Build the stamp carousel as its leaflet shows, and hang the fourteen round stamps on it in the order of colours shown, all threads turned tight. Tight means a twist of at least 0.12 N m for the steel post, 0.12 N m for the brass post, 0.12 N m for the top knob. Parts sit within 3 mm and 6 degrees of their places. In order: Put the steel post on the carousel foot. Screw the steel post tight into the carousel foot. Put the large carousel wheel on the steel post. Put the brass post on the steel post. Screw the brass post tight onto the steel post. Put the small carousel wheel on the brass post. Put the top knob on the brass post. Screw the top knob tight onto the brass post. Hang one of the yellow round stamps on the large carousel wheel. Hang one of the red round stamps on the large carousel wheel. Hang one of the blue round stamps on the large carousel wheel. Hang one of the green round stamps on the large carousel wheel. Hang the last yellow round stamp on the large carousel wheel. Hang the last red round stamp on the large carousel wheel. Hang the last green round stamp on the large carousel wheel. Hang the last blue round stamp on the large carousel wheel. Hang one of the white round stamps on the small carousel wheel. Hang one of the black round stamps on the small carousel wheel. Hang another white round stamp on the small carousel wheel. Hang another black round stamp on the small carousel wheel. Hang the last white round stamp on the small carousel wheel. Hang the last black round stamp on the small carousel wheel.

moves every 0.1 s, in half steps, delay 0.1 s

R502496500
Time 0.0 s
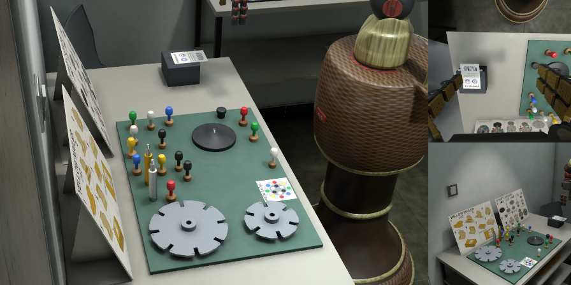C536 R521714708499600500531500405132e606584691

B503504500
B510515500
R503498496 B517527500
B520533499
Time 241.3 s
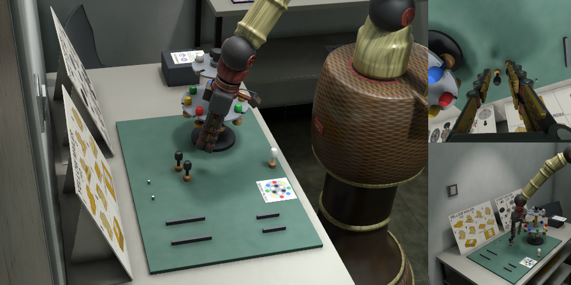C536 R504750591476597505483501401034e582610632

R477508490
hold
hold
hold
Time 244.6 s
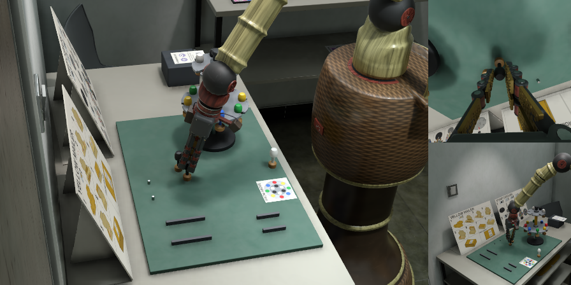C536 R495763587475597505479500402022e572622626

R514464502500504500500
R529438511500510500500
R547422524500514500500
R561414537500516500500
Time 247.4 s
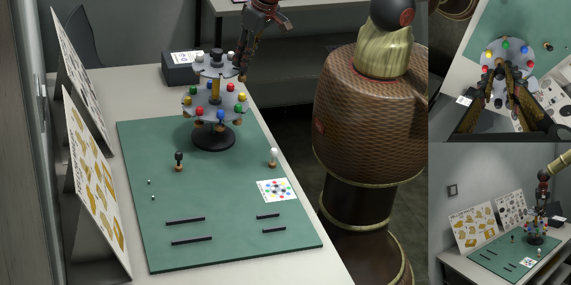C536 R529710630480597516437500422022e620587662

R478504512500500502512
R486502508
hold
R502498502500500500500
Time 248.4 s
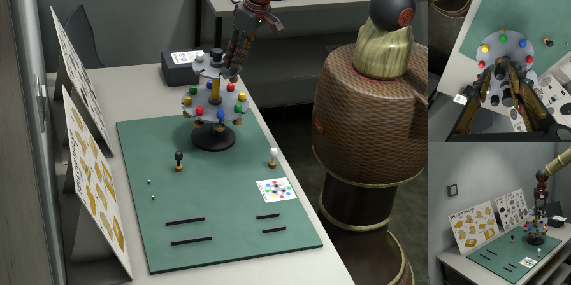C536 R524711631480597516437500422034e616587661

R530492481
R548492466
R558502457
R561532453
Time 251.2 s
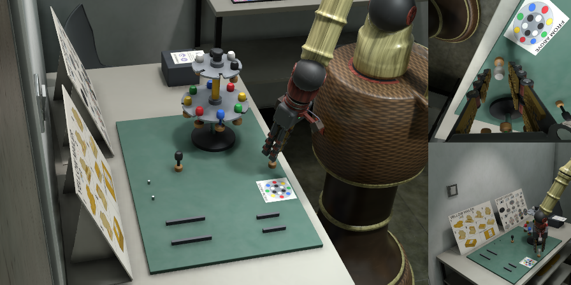C536 R554763604481597517433500426034e603608634

hold
hold
hold
hold
hold
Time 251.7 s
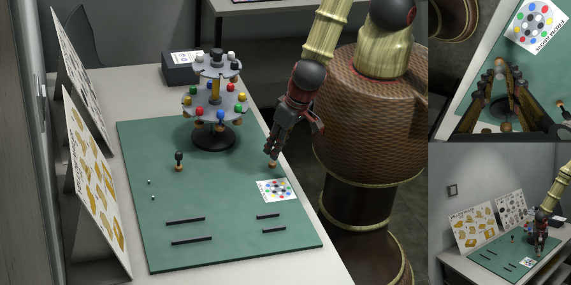C536 R554764604481597517433500426022e603608634

R502484502500502500500
R500466502e514490515
R495438503500504500500
R489416506500508500500
R470404509500510500500
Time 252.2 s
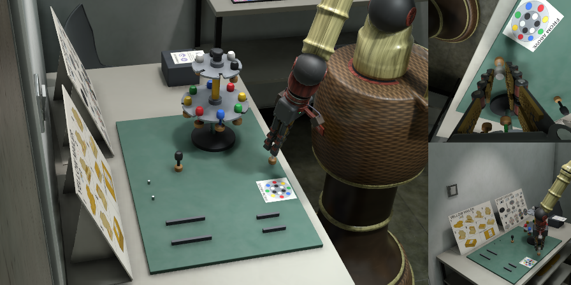C536 R553758604481597517432499427022e606606638

R453408514500510498500
R438414518502510498500
R430418519502510500500
R428420520502508502500
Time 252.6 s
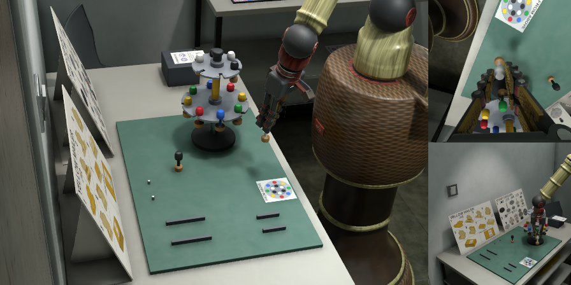C536 R545740606483597518427500431022e609598645

R430420521500508502500
R430418521500510500500
R430418521502510500500
R432422519502508500500
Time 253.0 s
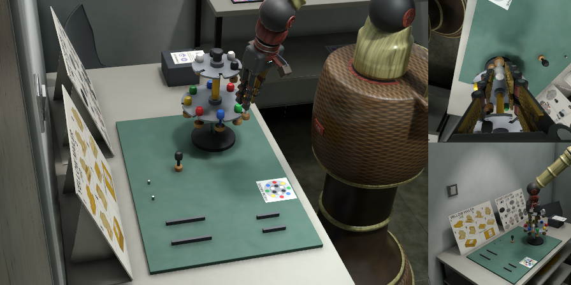C536 R531724610484597519423499436022e608594649

R438428518502508502500
R455446517
R472462511500504502500
R487480506
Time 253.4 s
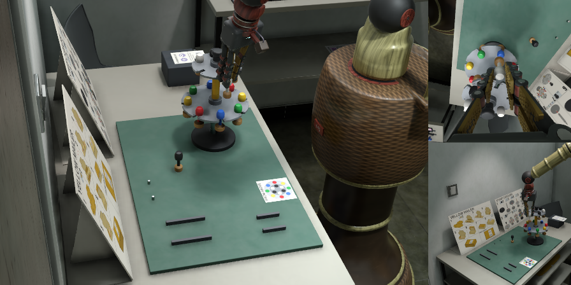C536 R518711613485597520420500440022e605592650

hold
hold
hold
hold
hold
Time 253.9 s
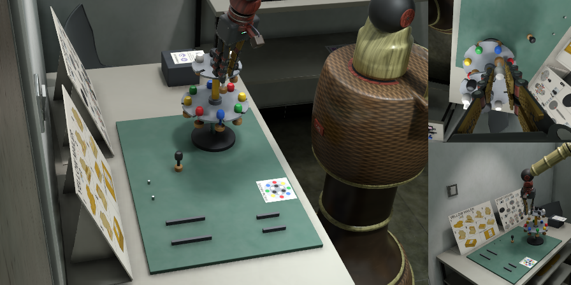C536 R516709613484597520419499441022e604592650

R500498514
R498500526
R496500536500500498500
R496500538
R494502535
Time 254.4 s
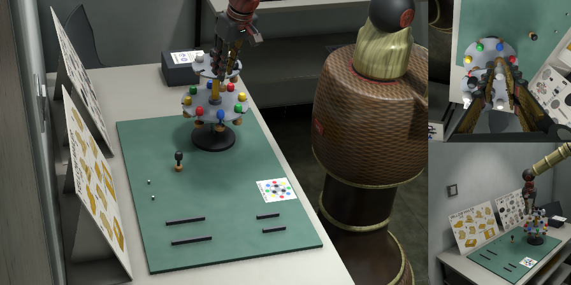C536 R516709617485597520419500441022e605592652

R497504530500500502512
R499502518
R501500508
hold
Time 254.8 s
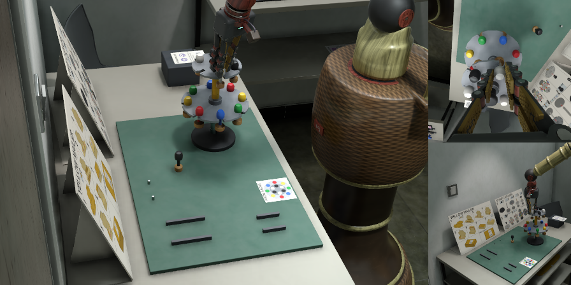C536 R515710623485597520419499441022e605592653

hold
hold
hold
hold
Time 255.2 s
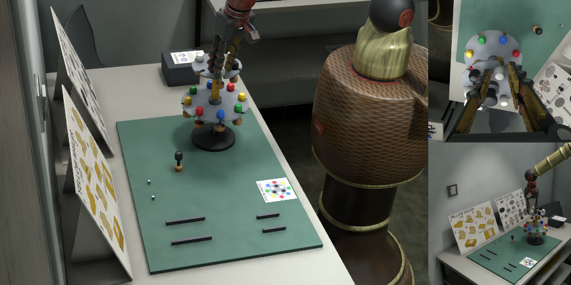C536 R514711623484597520419500441034e605592653

hold
R512494492
R520492477
R531492459
R531498448
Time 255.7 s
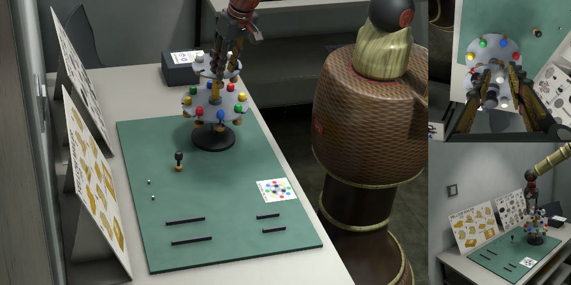C536 R517710620484597520419499441034e606592653

R510518451500502498500
R483542459
R455568466500504498500
R440580470
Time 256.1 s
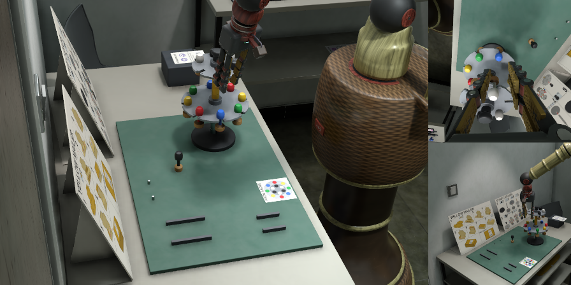C536 R517715610486597521419501442034e602594648

R436586471498504502500
R438584471
R438584469497502504500
R438584469500502502500
